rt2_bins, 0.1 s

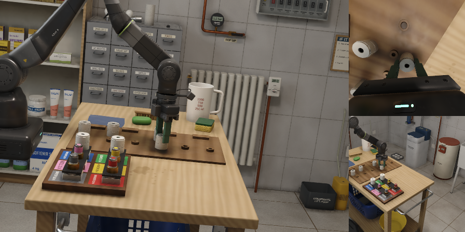R 599 -98 903, 0 0 -100, 44 -90 0, 40. Base. Camera 502 -1957 1447, 7 97 -24, 99 -4 10

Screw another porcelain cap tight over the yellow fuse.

0 126 124 142 128 128 147 185 128 128 128
